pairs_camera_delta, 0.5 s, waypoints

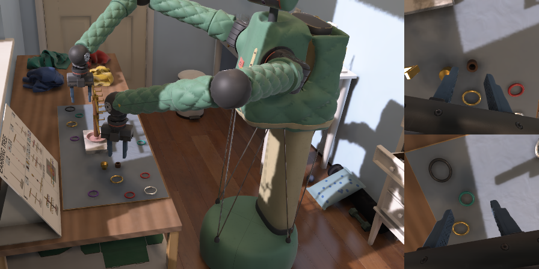R -545 -159 2014, -9 87 48, 95 -7 30, 62. L -319 73 1682, -8 87 48, 99 12 -5, 44. Base. Camera 973, 8 -87 -49

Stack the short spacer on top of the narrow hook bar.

R: position x=+0 y=+0 z=+0 | L: position x=-4 y=+38 z=+24
